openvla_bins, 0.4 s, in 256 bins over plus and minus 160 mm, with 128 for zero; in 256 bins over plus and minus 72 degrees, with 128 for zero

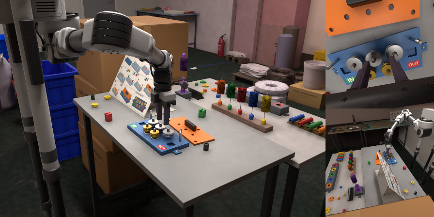R 1 42 1145, 0 93 38, 48 33 -81, 43. Base. Camera 550, 0 -93 -38

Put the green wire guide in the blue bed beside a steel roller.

177 108 179 128 164 143 93 128 128 128
